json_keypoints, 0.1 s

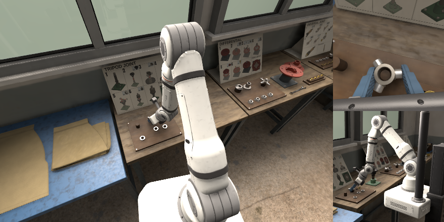R 552 113 858, 51 33 -80, 54 -84 0, 45. Camera -1 136 1575, 63 -12 -76, -19 -98 0
{"arm": {"points": [490.9, 74.0, 953.0, 534.7, 140.7, 857.7, 569.7, 85.6, 857.5]}}

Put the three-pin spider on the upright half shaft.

{"arm": {"points": [490.5, 73.6, 957.8, 537.4, 136.6, 862.9, 567.1, 89.7, 862.7]}}
